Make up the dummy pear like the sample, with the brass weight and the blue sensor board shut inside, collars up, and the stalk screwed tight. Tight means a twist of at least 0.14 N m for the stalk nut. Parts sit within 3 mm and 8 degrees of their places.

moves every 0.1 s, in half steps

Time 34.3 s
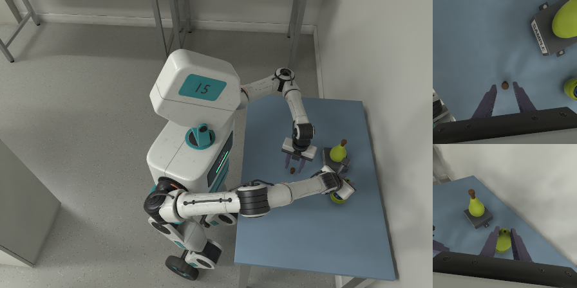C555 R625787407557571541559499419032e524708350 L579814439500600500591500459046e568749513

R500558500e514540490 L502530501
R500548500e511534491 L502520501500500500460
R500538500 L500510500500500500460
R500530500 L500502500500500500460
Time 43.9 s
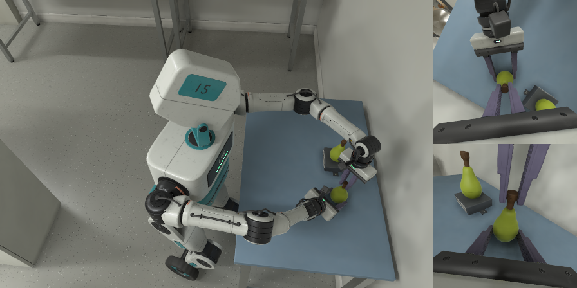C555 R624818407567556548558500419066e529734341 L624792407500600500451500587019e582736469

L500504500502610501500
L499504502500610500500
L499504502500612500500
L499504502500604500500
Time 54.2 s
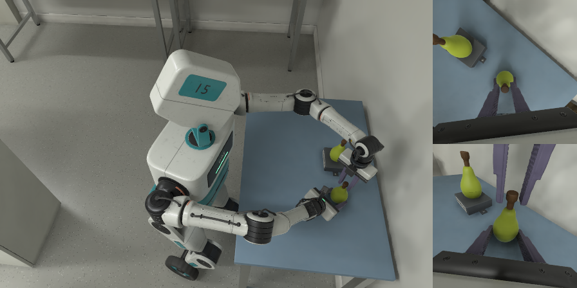C555 R624818407567556548558500419066e529734341 L624793407500600500572500431031e582737469

L500500500499392502500
L500500500499394502500
L500500500500402500469
L500500500500438500500
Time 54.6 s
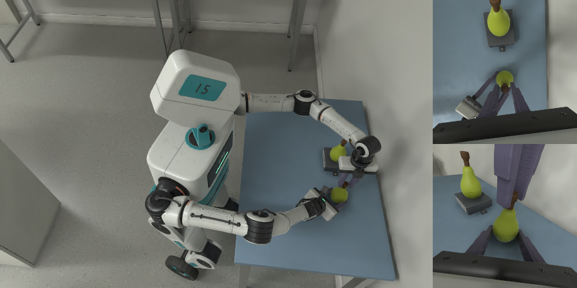C555 R624818407567556548558500419066e529734341 L624793407500600500600500498031e582737468

hold
hold
hold
hold
L500500500500508500500
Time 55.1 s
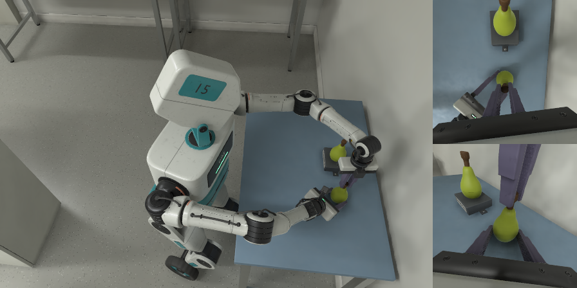C555 R624818407567556548558500419066e529734341 L624793407500600500600500502019e582738468

L500500500500544500500
L500500500500584500500
L500500500500602500500
L500500500500606500500
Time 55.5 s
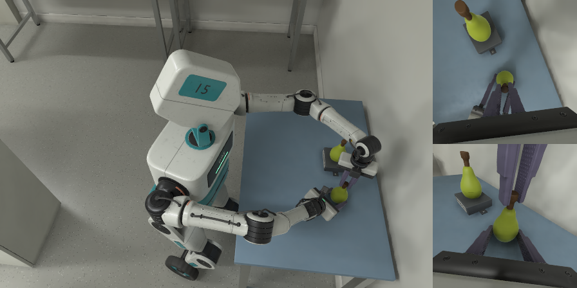C555 R624818407567556548558500419066e529734341 L624793407500600500587500451019e582737468

L500500500500606500500
L500500500501606498500
L498500499501606498500
L500500500500606500500
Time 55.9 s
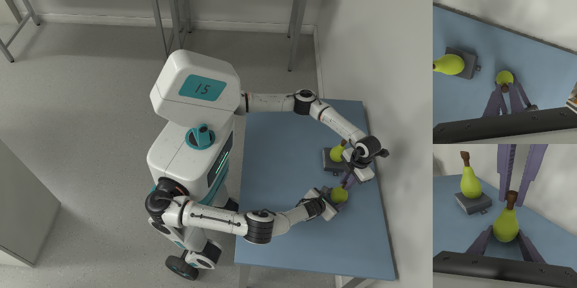C555 R624818407568556548558500419066e529734341 L624793407500600500525500403019e582737469

L500500500502608501500
L500500500500608500500
L499500502500606500500
L499500502500606500500
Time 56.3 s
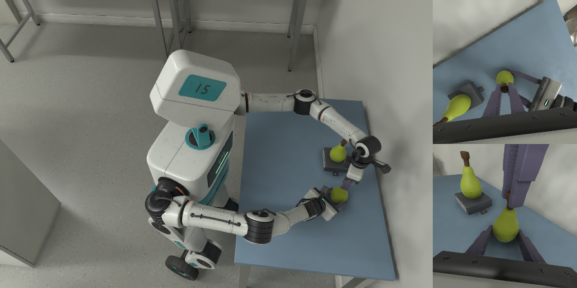C555 R624818407567556548558500419066e529734341 L624793407500600500447500415019e582737468

L500500500500606500500
L500500500502606501500
L500500500502606501500
L499500502500606500500
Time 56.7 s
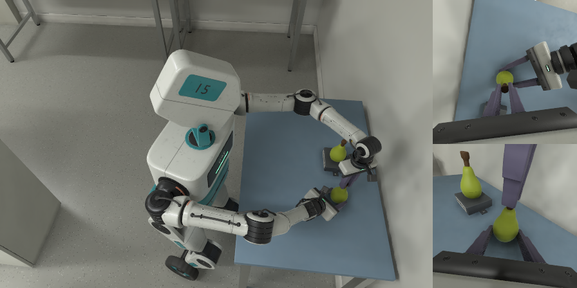C555 R624818407567556548558500419066e529734341 L624793407500600500404500470019e582736468

L499500502500606500500
L500500500500606500500
L500500500500606500500
L500500500500606500500
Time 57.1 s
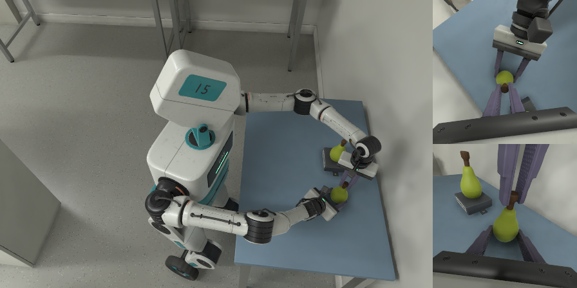C555 R624818407567556548558500419066e529734341 L624793407500600500418500557019e582736468

L500500500500606500500
L500500500500606500500
L500500500500606500500
L500500500500606500500
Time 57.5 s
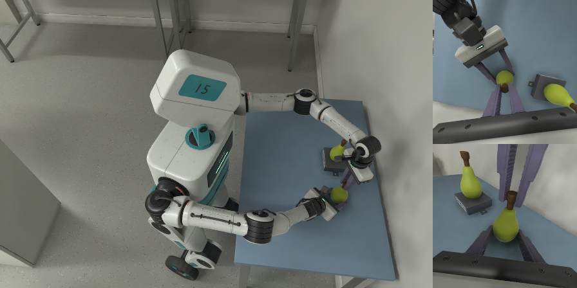C555 R624818407567556548558500419066e529734341 L624793407500600500484500599019e582736468

L500500500500606500500
L500500500500600500500
L500500500500562500500
L500500500500522500500
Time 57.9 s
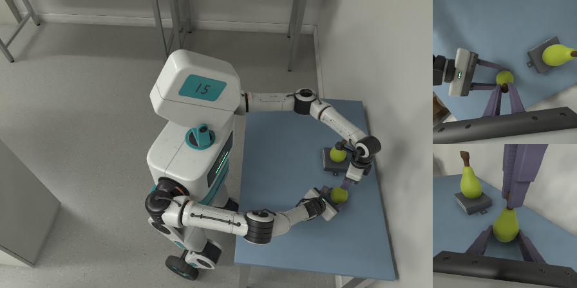C555 R624818407567556548558500419066e529734341 L624793407500600500549500587019e582736468

hold
hold
L500500500500500500512
hold
hold
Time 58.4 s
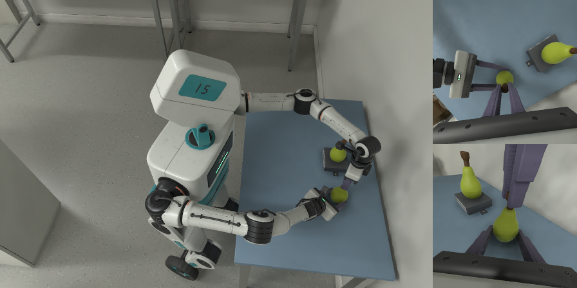C555 R624818407567556548558500419066e529734341 L624793407500600500550500586027e582736468

hold
L500500500500492500500
L500500500500454500500
L500500500500414500500
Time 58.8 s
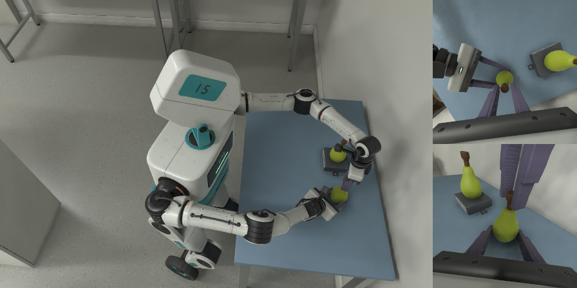C555 R624818407567556548558500419066e529734341 L624793407500600500528500596031e582736468

L500500500500398500500
L500500500500394500500
L500500500500394500500
L500500500500394500500
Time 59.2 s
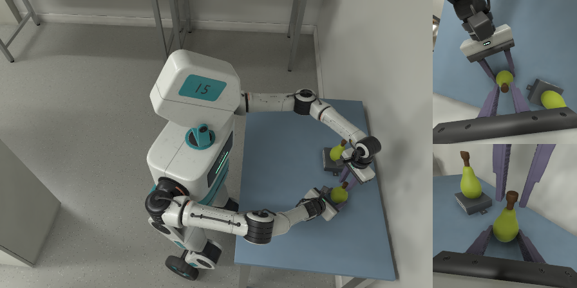C555 R624818407567556548558500419066e529734341 L624793407500600500451500587031e582736468

L500500500500394500500
L500500500500394500500
L500500500498394499500
L500500500498394499500
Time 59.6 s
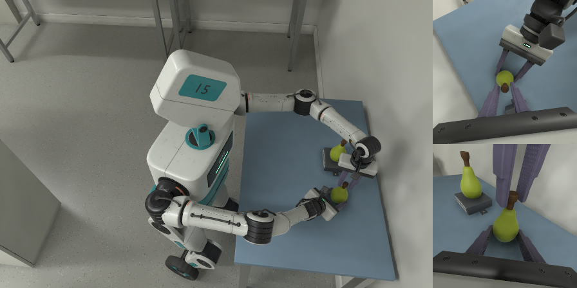C555 R624818407567556548558500419066e529734341 L624793407500600500406500534031e582737468

L500500500500394500500
L500500500500394500500
L500500500500394500500
L500500500500394500500
